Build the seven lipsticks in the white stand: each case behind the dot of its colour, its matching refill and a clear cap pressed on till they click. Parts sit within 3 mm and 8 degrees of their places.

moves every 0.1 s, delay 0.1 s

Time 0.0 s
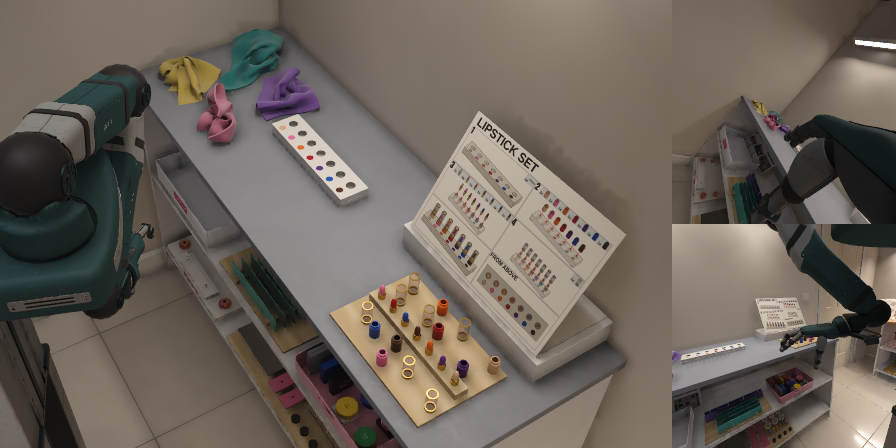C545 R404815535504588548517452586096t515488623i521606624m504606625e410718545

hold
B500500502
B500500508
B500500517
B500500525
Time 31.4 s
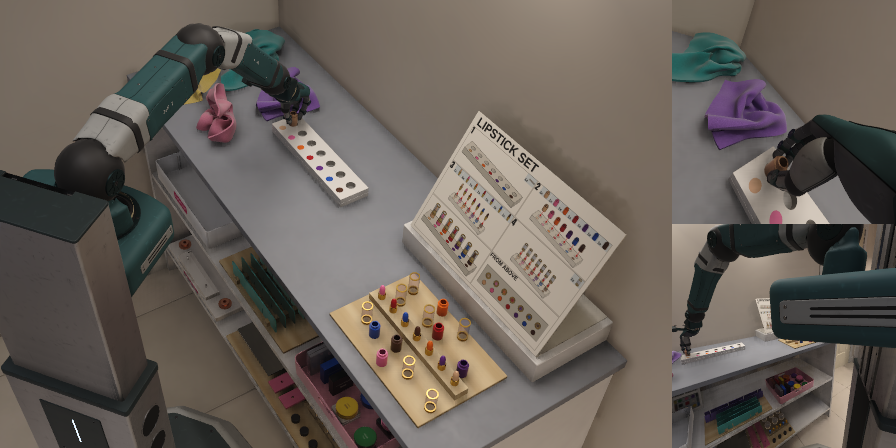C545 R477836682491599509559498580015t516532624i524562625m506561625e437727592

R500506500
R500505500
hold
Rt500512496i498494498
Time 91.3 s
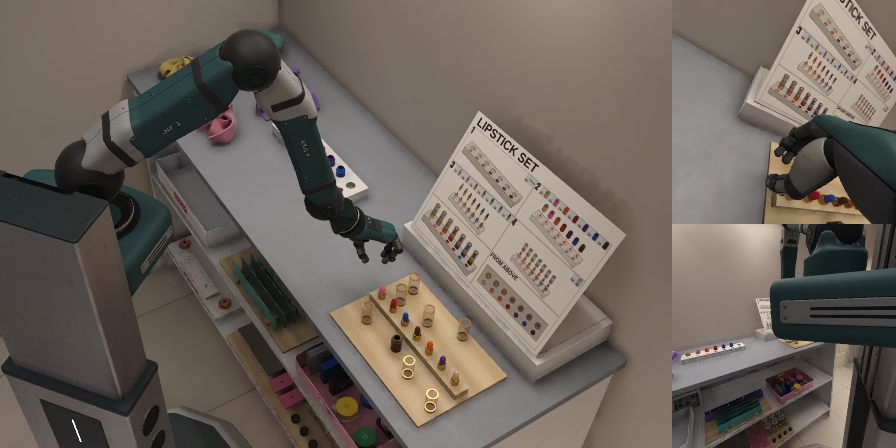C545 R526827549499600506599500512025t515527624i524568625m507567625e468692534

R513500444500513500500
R513500443500513500500
R513500443500513500500
R513500444501513500500
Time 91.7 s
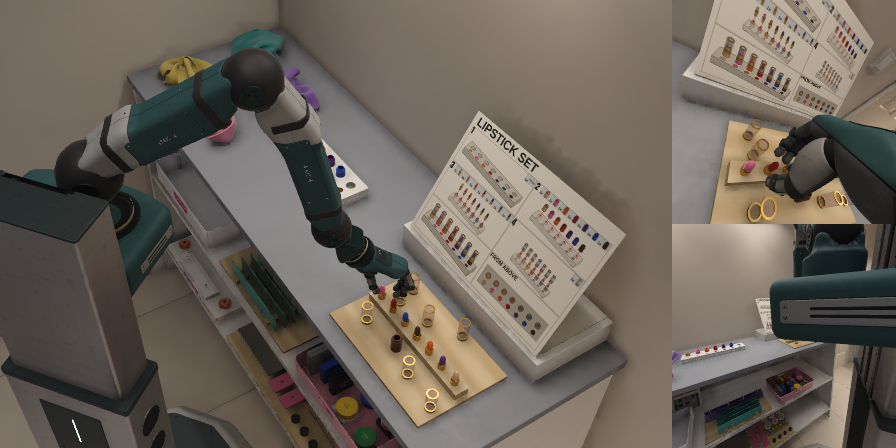C545 R530827529501600508600500495025t515527624i524568625m507567625e470693521

R511500453500511500500
R508501463500508500500
R504503477500505500500
R502505488
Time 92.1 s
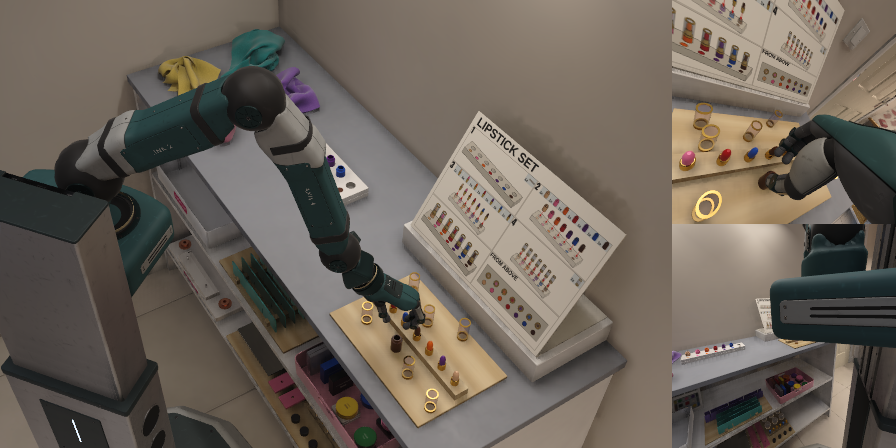C545 R535827509502600509598500478025t515527624i524568625m507567625e470694511

R501504494
R500503498
hold
hold
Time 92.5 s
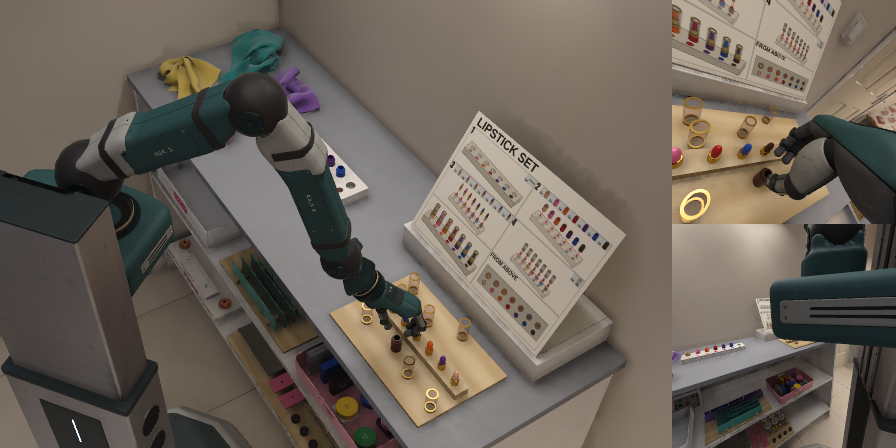C545 R535829507502600509597500477025t515527624i524568625m507567625e471696509

hold
R500509500
R500517500
R500521500
R500520500
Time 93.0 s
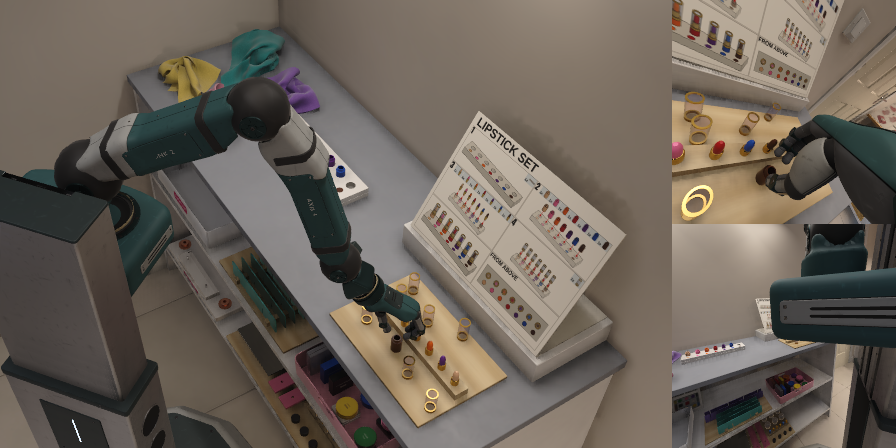C545 R535832507502600509597500477025t515527624i524568625m507567625e473699509

R499515500
R500508500
R500503499
R500501499
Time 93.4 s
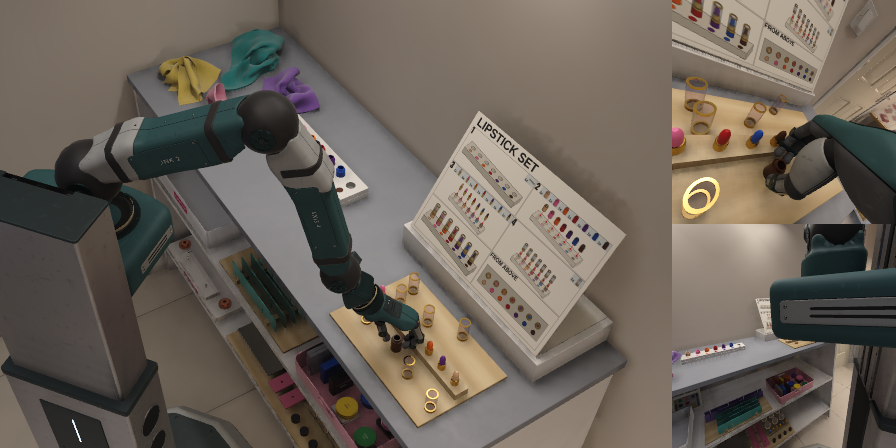C545 R535839507502600509597500477025t515527624i524568625m507567625e475704509

hold
hold
Rt500505500i500496500m500496500
hold
Rt500505500i500495500m500496500
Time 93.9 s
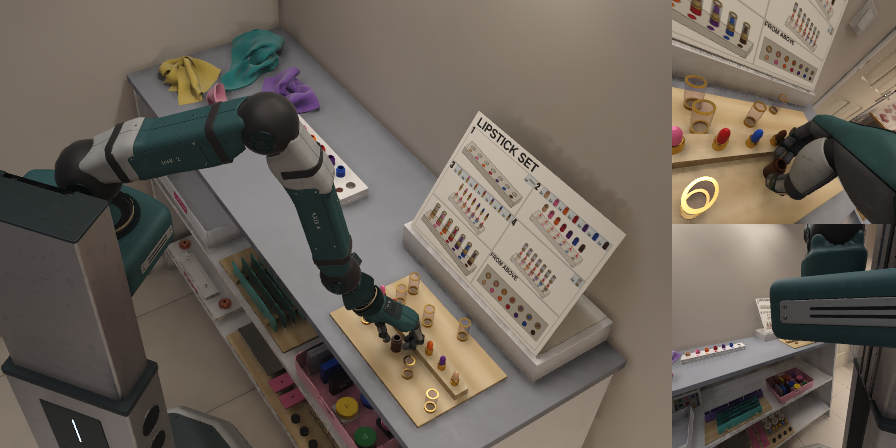C545 R535839507502600508597500477024t515528624i524567625m507566625e476704508

Rt500504500i500495500m500496500
Rt500499500i500497500m500501500
Rt500506498i499498499m500498499
Rt501513496i499496498m499495498
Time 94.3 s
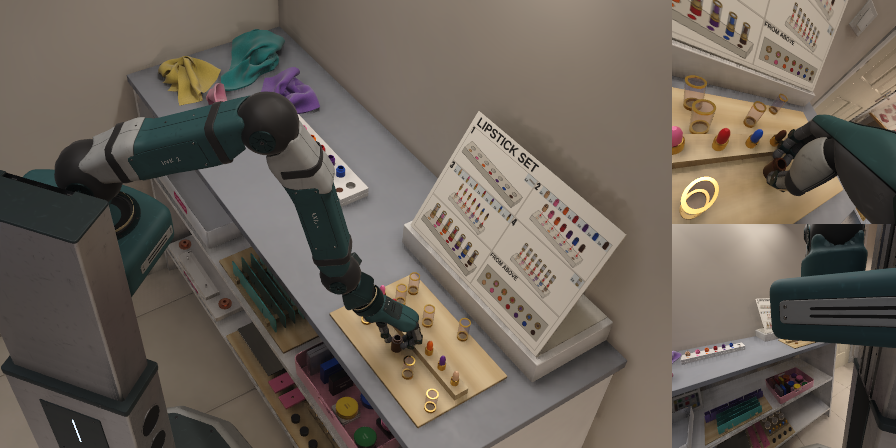C545 R535839507502600508597500477018t515530625i524562626m507563625e475704508

Rt502516495i499495498m499494498
R500499500t501511497m500495498
R500493500
R500486500t501511497i499494498m500494498
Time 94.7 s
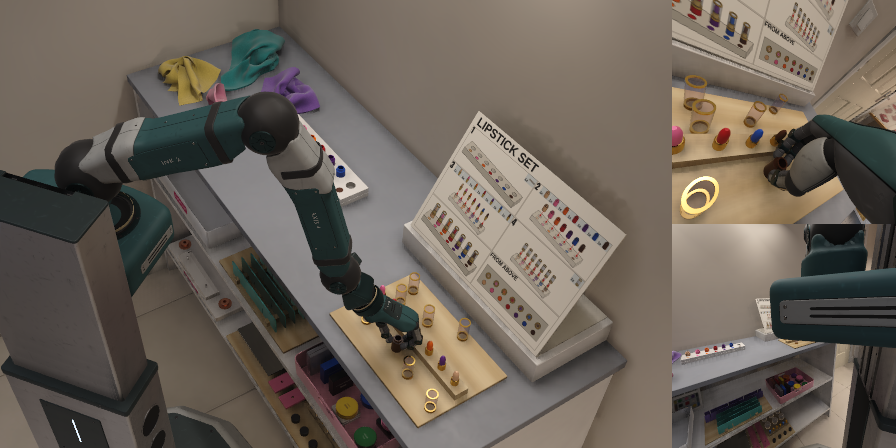C545 R535839507502600508597500477015t515533624i524563625m506563625e475704508

R500475500
R499468503
R497465515500497500500t501512497
R494468530500493500500t501513496i499494498
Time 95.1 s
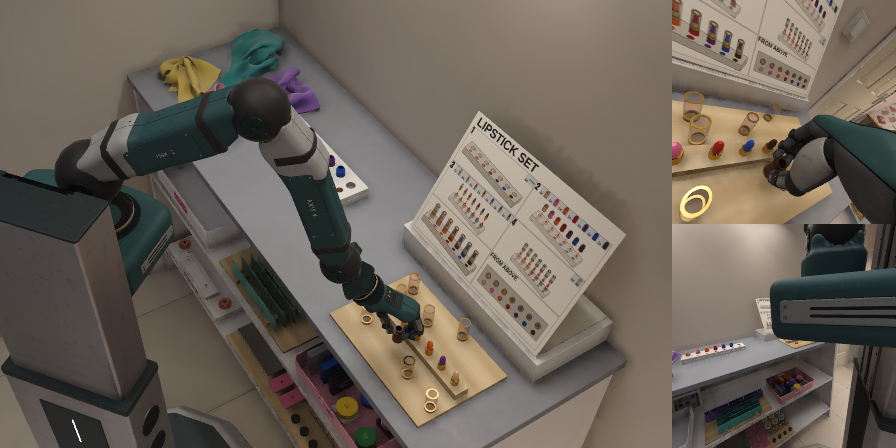C545 R535830507502600509597500477015t515532624i524562625m506562625e472696509

R492479544500490500500
R490492552500489500500t502515495i499493498m500493497
R490500555500488500500i498492498
R489503556500487500500t502515495
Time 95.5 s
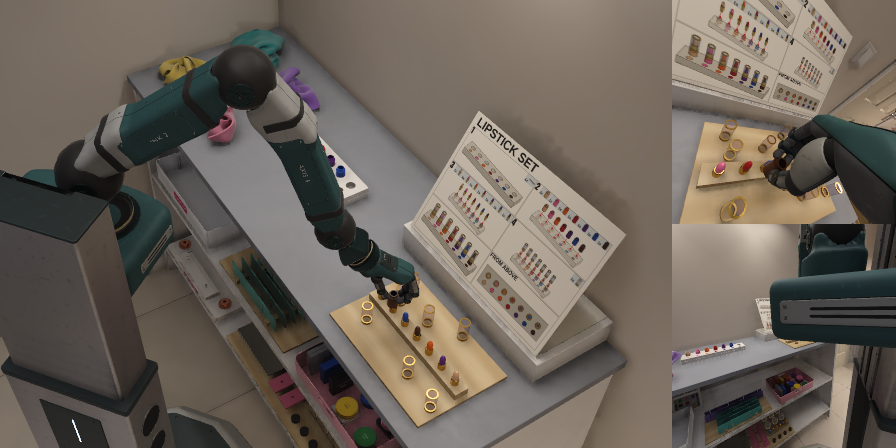C545 R532821523502600508599499490015t515533624i524562625m506562625e467688518

R489505557500487500500
R489506557500488500500
R489505557500488500500
R488505558500487500500
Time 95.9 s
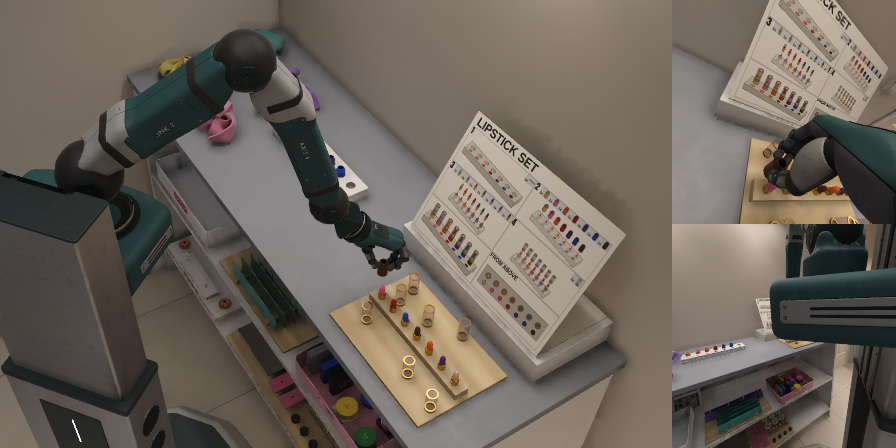C545 R528822546500600508600499508015t515533624i523563625m506562625e466689530

R488505558500488500500
R489505557500488500500
R488505557500488500500
R488505557500488500500
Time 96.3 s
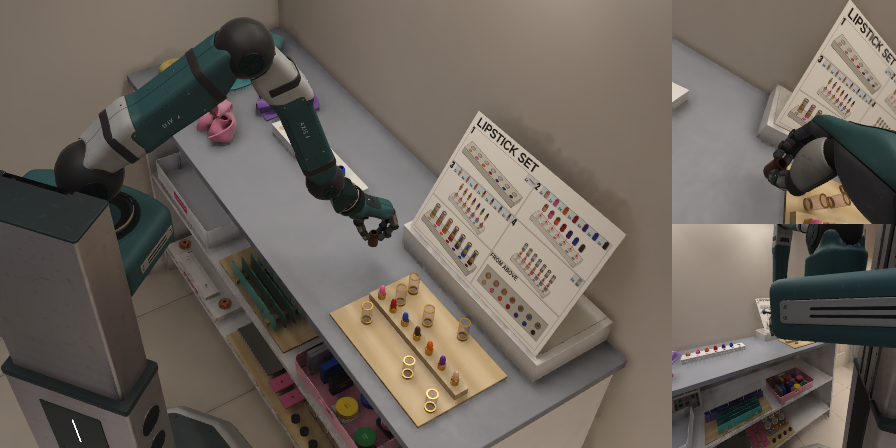C545 R524825569499600507597500526015t515533624i523563625m506562625e465692542

R488505557501489499500
R488505557501489499500
R488505556500489500500
R488505556500489500500
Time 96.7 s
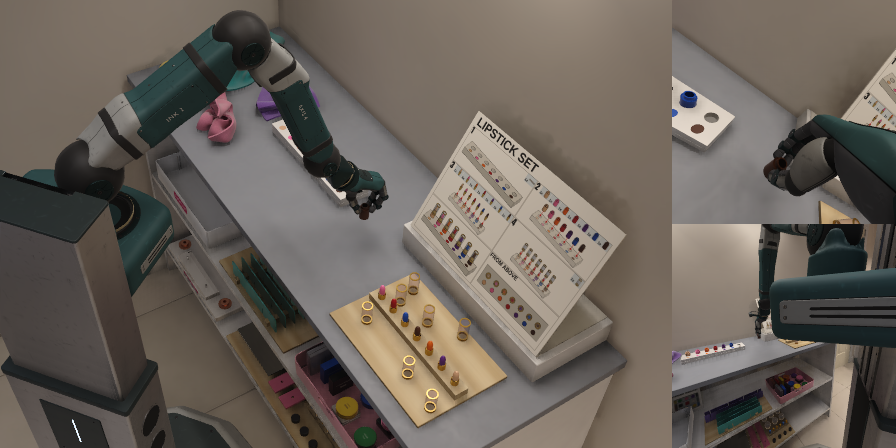C545 R519827592498600507591499542015t515533624i523563625m506562625e462696554

R488505556500490499500
R488505554501490499500
R490505545501492500500
R492506534500495500500
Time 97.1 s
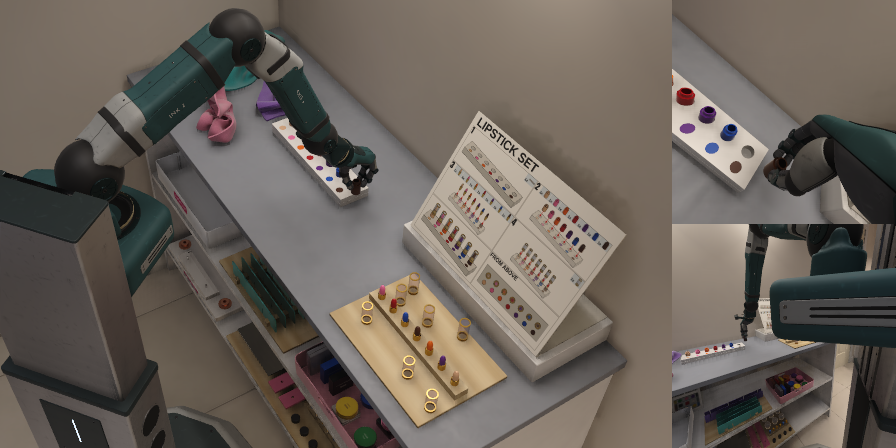C545 R516829612498600506584499554015t515533624i523563625m506562625e459702565

R495507518501497500500
R498507507
R499505501
hold
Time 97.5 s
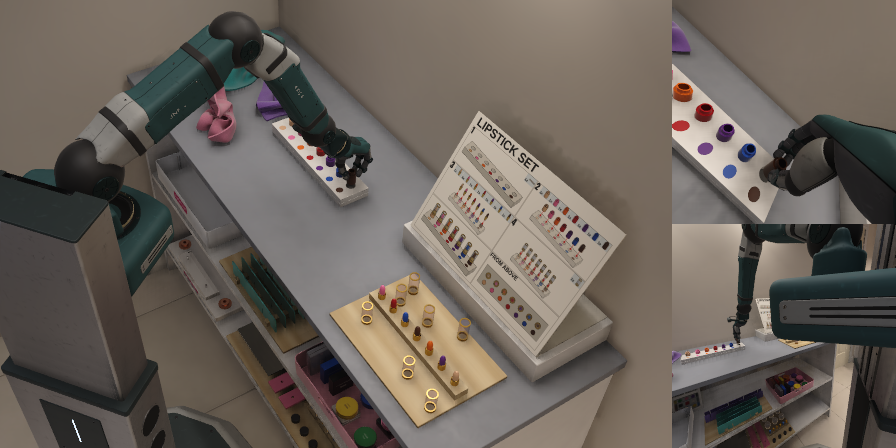C545 R513832624497600506581499559015t515533624i523563625m506562625e458706569

hold
hold
hold
R500501499500500500500
R499503499
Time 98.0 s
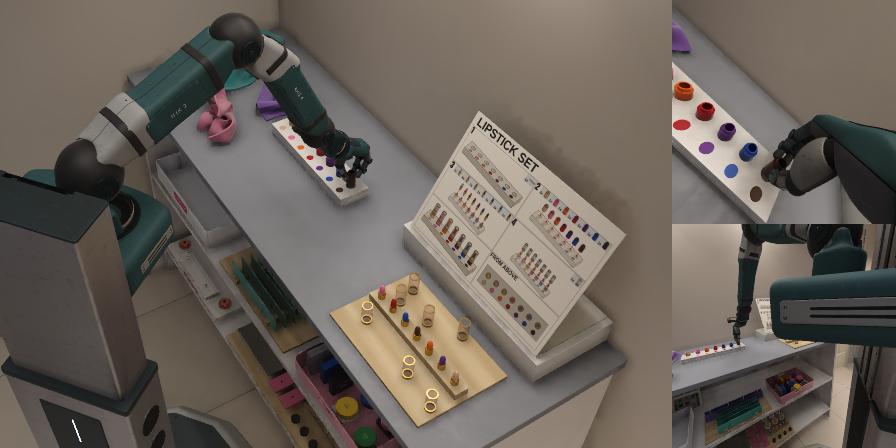C545 R513833624498600506581498559015t515533624i523563625m506562625e458707569

R499506499
R500507500
R500508500
R500509500
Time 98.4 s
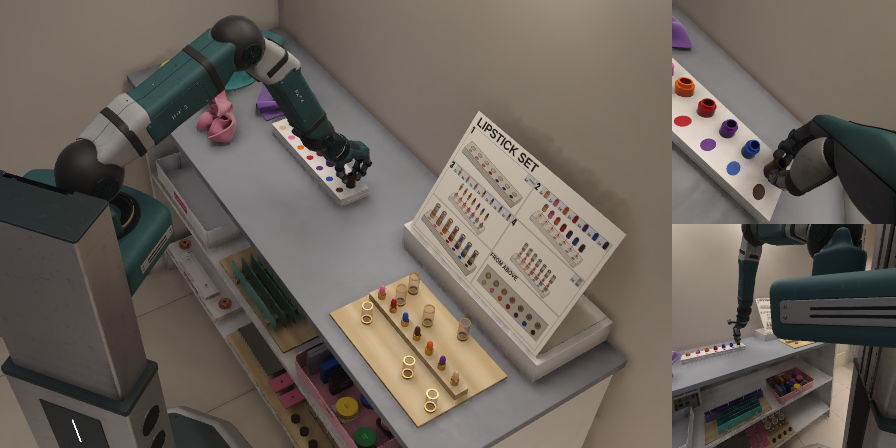C545 R513835623498600506581498559015t515533624i523563625m506562625e458708570

R500508500
R500506500
hold
hold
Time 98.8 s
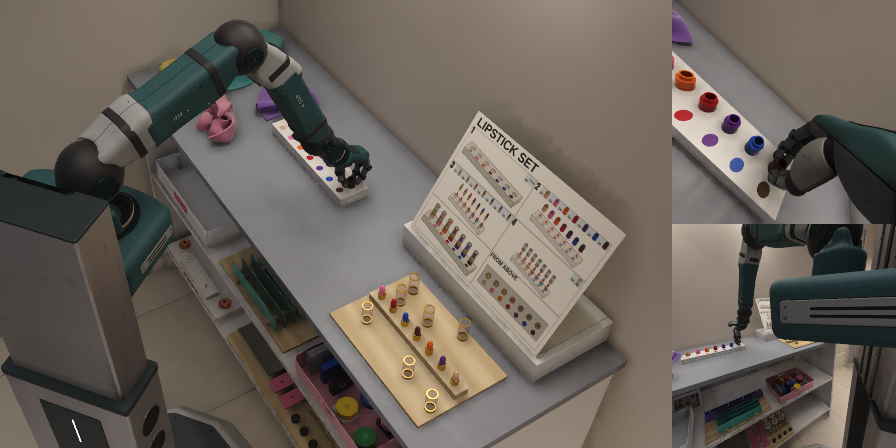C545 R513838623498600506581498559015t515533624i523562625m506562625e459711570

Rt500511497i499494498m500494498
R500500500t500504499i500498499m500498499
R500499500t500499500i500501500m500501500
R500497500t500497500i500503500m500503500
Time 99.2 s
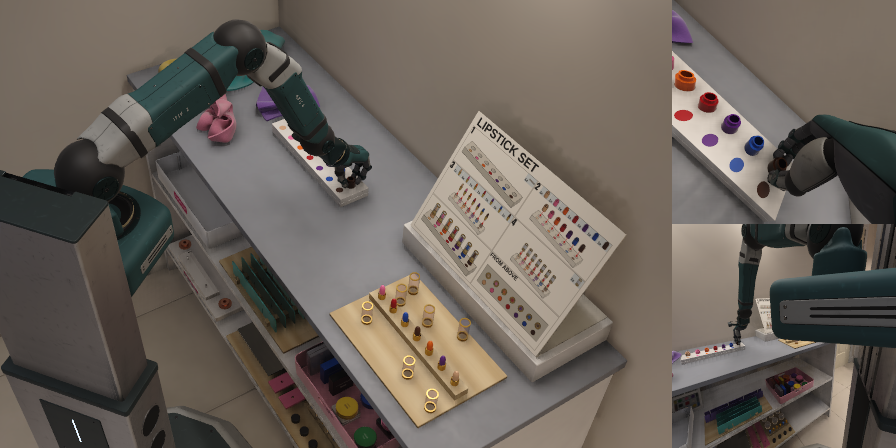C545 R513838623498600506581498559016t515532624i524563625m507563625e459711570

R500492500t500497500i500504500m500504500
R500486498
R503481490500501500500t500498500m500501500
R507479480500503500500t500498500
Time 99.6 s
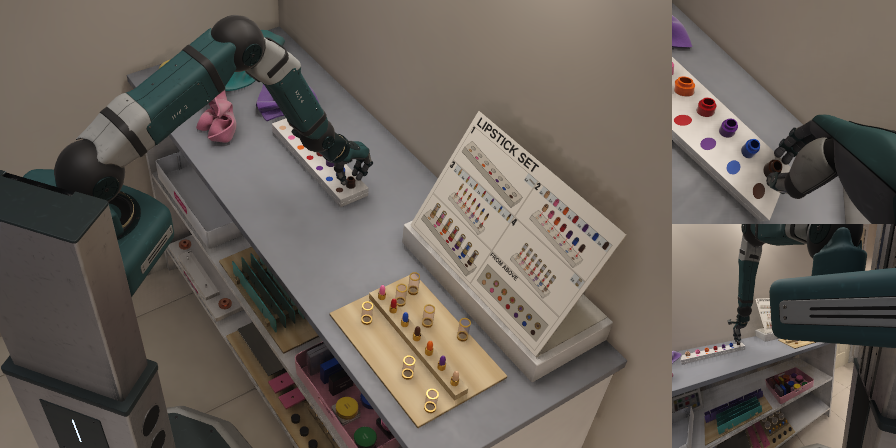C545 R513834623498600506581498559023t515529624i524567625m507567625e458708570

R513483467499506500500m500501500
R517489456499508500500m500501500
R518494450499509500500
R519497449499509500500
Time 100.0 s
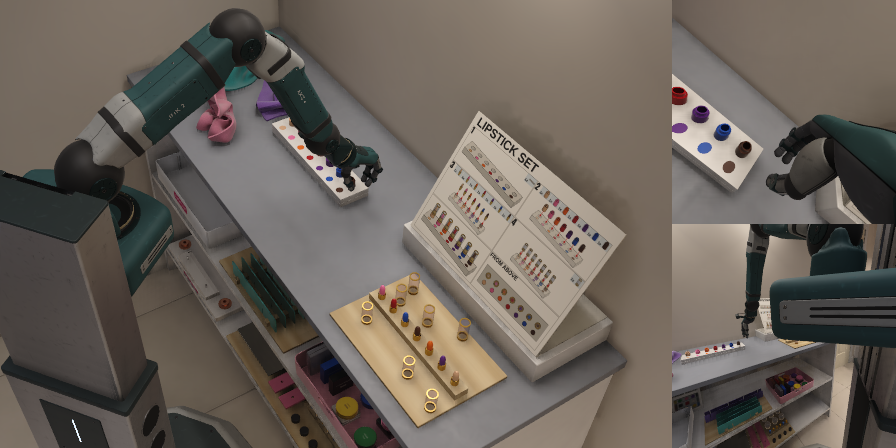C545 R518827608498600506586498551025t515527624i524567625m507567625e460700562

R519499449499509500500
R520500448499509500500t500499500
R520500448499510500500
R520500447499510500500
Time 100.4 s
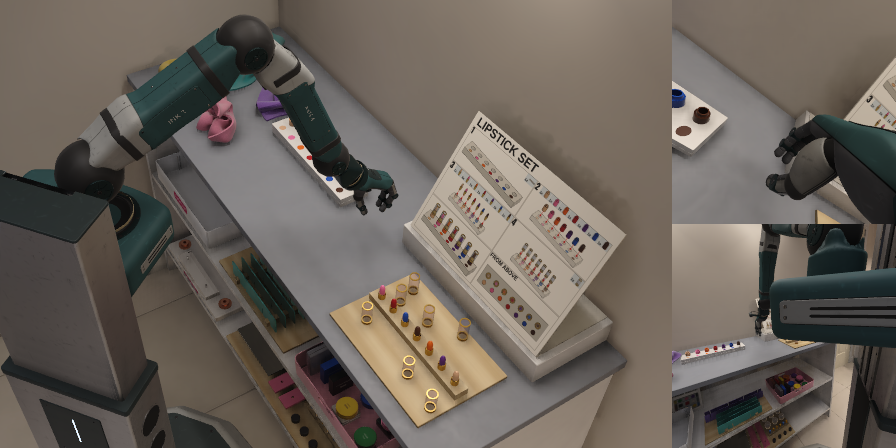C545 R525827590499600505591499541025t515527624i524567625m507568625e464697552

R519499447499510500500
R519499448499510500500
R520499448499510500500
R520500447499509500500
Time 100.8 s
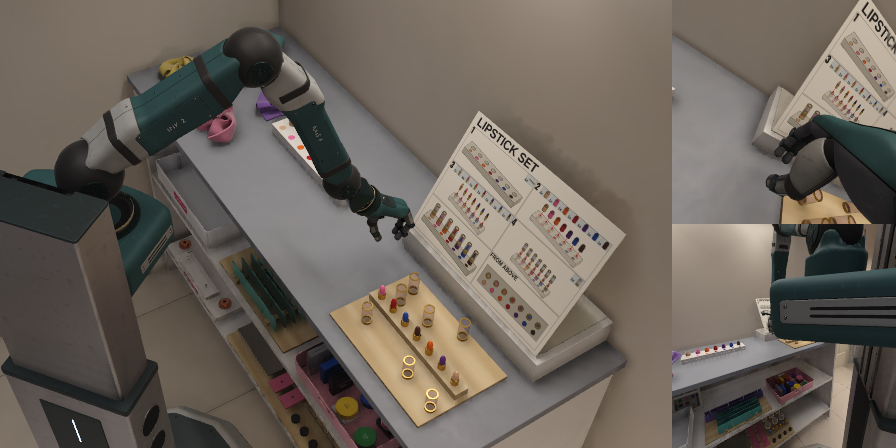C545 R533827566500600504597499525026t515526624i524567625m507568625e468696541

R519500447499509500500
R519500447499510500500
R519499447499510500500
R519499448499509500500
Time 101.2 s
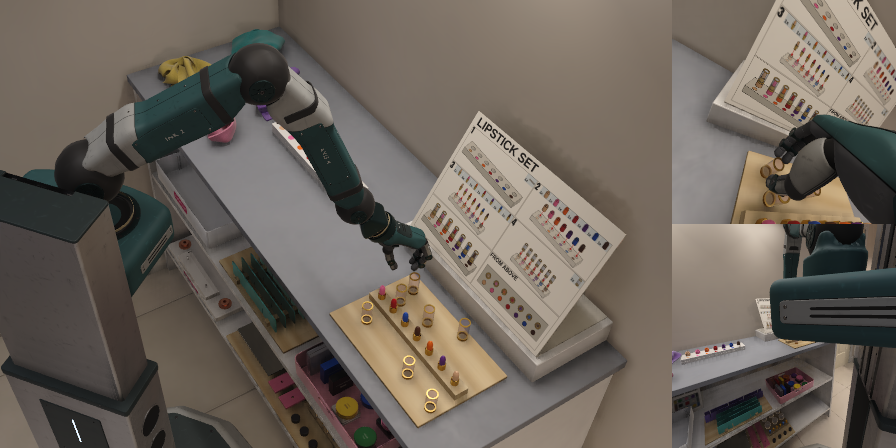C545 R541827544500600503599500511026t515526624i524567625m507568625e471697530

R519500448499509500500
R519500447499509500500
R518500447499509500500
R519499447499508499500
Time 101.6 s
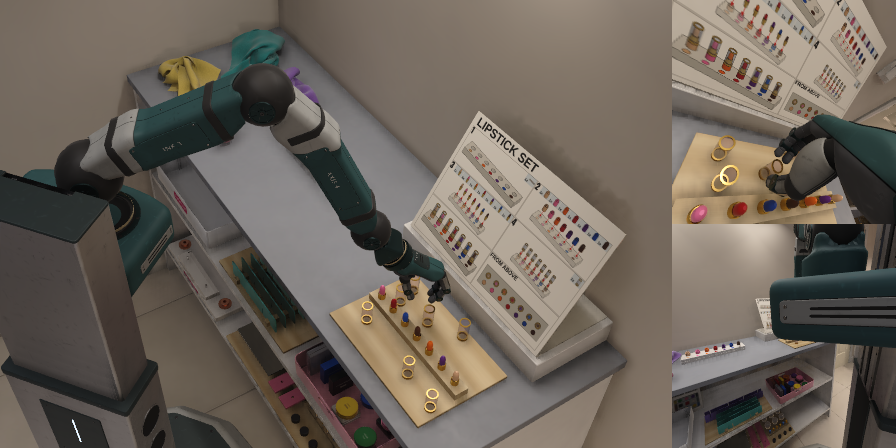C545 R549827523500600502600500498026t515526624i524567625m507568625e473699519

R518499447499508500500
R518500447499508500500
R519499448499508500500
R518500449499508500500
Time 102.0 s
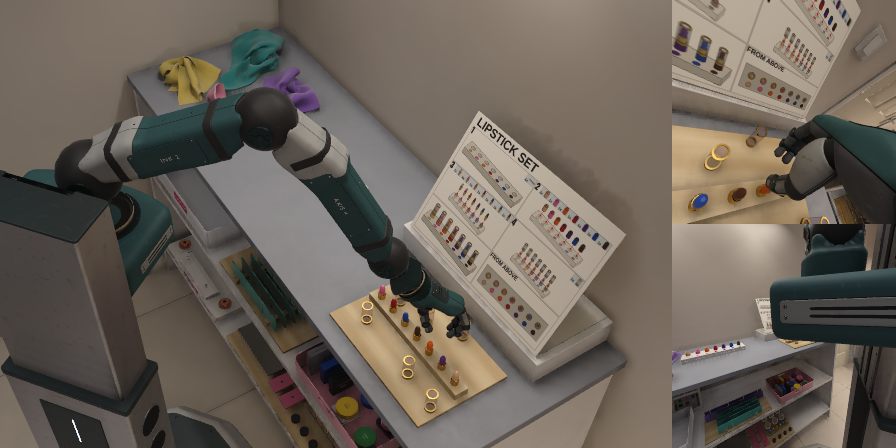C545 R556826501500600501599500486026t515526624i524567625m507568625e475702509

R515500456499506500500
R511501466499504500500
R507503479499503499500
R503505489
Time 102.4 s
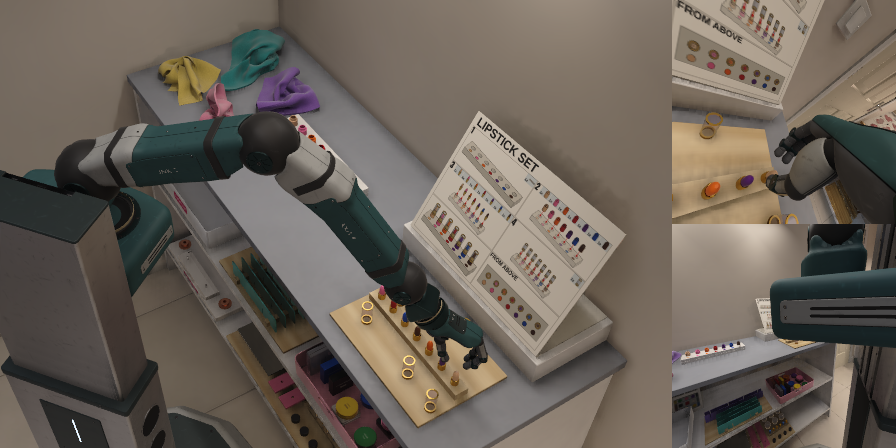C545 R562827485499600500598501478026t515526624i524567625m507568625e476708501

R501504495
R500502498500500500500
R499501500
hold
